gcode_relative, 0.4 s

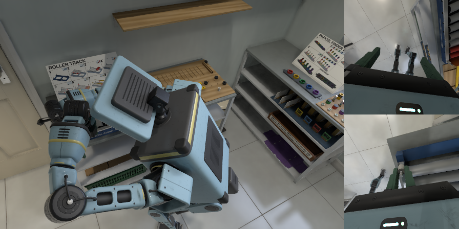R 648 -12 853, 0 0 -100, 61 -79 0, 17. L 413 129 1066, 0 0 -100, 0 -100 0, 110. Base. Camera 29 598 1880, 7 -66 -75, -98 -18 7

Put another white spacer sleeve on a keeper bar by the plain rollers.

T1 G91 G1 X0.0 Y0.1 Z-4.1 A0.0 B0.0 C0.0 S8.5
